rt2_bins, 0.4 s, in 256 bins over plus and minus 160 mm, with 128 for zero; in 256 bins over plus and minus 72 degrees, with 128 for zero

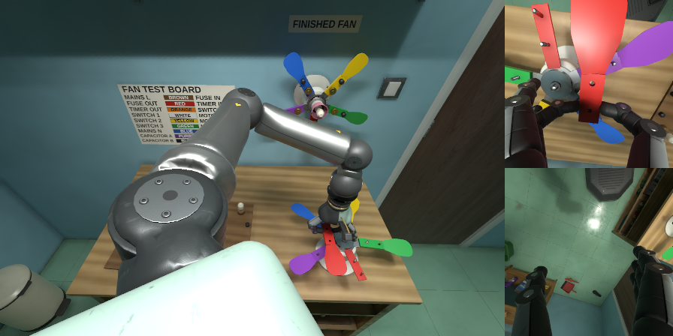R 522 -270 453, 0 0 -100, 0 100 0, 126, tips 0 -75 145, 23 74 147, 0 74 147, -23 74 147. L 479 317 151, 3 -1 -100, -90 44 -3, 24, tips 0 23 128, 23 -78 145, 0 -19 130, -23 -81 144. Base. Head 64 42. Camera 93 76 786, 32 66 -67, 90 -44 0

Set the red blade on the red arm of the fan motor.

0 128 127 128 128 128 128 0 128 128 128 128 128 128 128 128 128 128 128 128 149 62 126 128 127 138 235 128 128 128 128 128 128 128 128 128 128 128 128 128 128 128 128 128
